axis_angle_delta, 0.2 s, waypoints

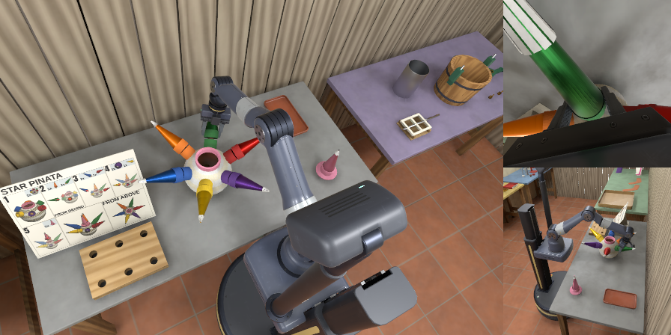R 640 89 148, -16 24 -96, -41 -90 -16, 54. Base. Camera -103 433 1275, 41 -32 -86, -45 -89 12

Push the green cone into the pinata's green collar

position: -0.6 0.4 -0.3; gripper: 4.0
base: 0.0 0.0 0.0
